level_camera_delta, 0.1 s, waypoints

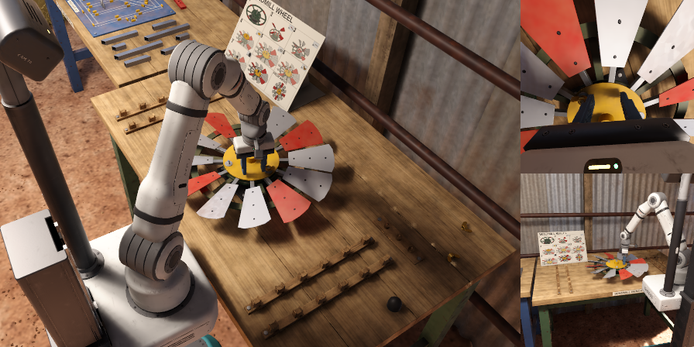R 5 1102 1051, 0 100 0, -97 0 -24, 47. Base. Camera 1202, 2 73 68, 100 -2 0

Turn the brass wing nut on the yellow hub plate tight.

R504500525501500500499 B500500500
